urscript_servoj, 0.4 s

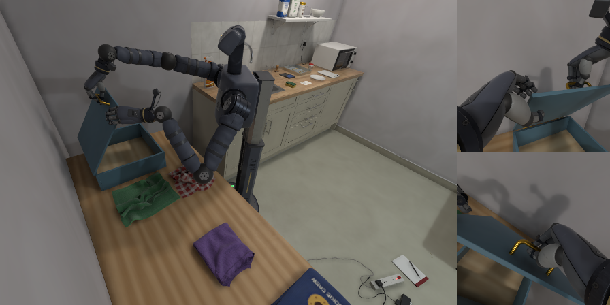R joints 103 -4 -83 35 87 -74 12, 697 53 1188, -10 -5 -99, 87 48 -11, 0, tips 14 49 122, 21 52 125, 3 46 123, -13 47 121, -27 57 109. L joints 29 29 -12 127 18 -65 66, 599 181 1183, 64 -55 -54, -77 -42 -48, 42, tips 15 -18 124, 21 -75 125, 4 -75 125, -12 -76 122, -28 -78 109. Torso joints 741. Base. Camera 291 1092 1690, -18 -76 -62, -98 16 9
servoj([1.8012, -0.0701, -1.4466, 0.6154, 1.5213, -1.2942, 0.2018]) # right
rq_move(255) # right
set_thumb([0.014, 0.049, 0.122]) # right
set_index([0.021, 0.052, 0.125]) # right
set_middle([0.003, 0.046, 0.123]) # right
set_ring([-0.013, 0.047, 0.121]) # right
set_little([-0.027, 0.057, 0.109]) # right
servoj([0.5142, 0.5056, -0.2041, 2.2128, 0.3168, -1.1359, 1.1553]) # left
rq_move(144) # left
set_thumb([0.015, -0.018, 0.124]) # left
set_index([0.021, -0.075, 0.125]) # left
set_middle([0.004, -0.075, 0.125]) # left
set_ring([-0.012, -0.076, 0.122]) # left
set_little([-0.028, -0.078, 0.109]) # left
set_torso([0.741])
set_base([0.000, 0.000, 0.0000])

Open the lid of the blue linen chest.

servoj([1.8123, -0.0508, -1.4506, 0.6600, 1.5120, -1.2934, 0.2319]) # right
set_thumb([0.024, 0.082, 0.101]) # right
set_index([0.018, 0.022, 0.108]) # right
set_middle([0.004, 0.040, 0.119]) # right
set_ring([-0.012, 0.045, 0.121]) # right
set_little([-0.025, 0.053, 0.108]) # right
servoj([0.5129, 0.4970, -0.2104, 2.2148, 0.3036, -1.1350, 1.1576]) # left
